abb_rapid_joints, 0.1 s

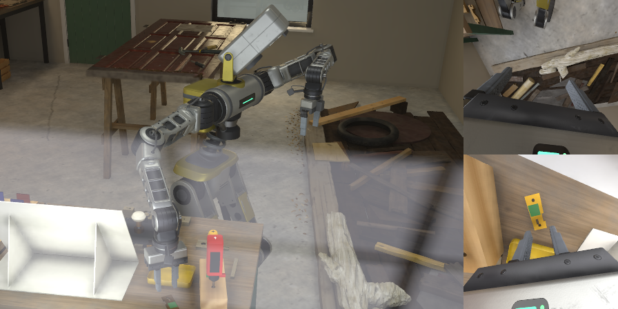R joints 88 91 -118 56 -73 66 -3, 256 -701 47, 0 0 -100, -58 -81 0, 36. L joints 120 51 -101 132 113 -87 79, 300 160 263, 0 0 -100, 0 100 0, 110. Torso joints 404. Base. Camera 1065 -1786 1027, -45 80 -39, 86 50 3
T_ROB_R: MoveAbsJ [88.3,91.4,-117.6,56.4,-72.6,66.0,-3.0], vmax, fine, tool0;
T_ROB_R: g_MoveTo 35.8;
T_ROB_L: MoveAbsJ [120.4,50.6,-100.6,132.0,113.2,-87.2,79.1], vmax, fine, tool0;
T_ROB_L: g_MoveTo 110.0;
Set_torso [403.7];
Set_base [0.0,0.0,0.0];

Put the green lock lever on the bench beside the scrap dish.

T_ROB_R: MoveAbsJ [87.3,90.6,-118.4,55.8,-71.2,64.9,-3.5], vmax, fine, tool0;
Set_base [-0.2,0.0,0.0];
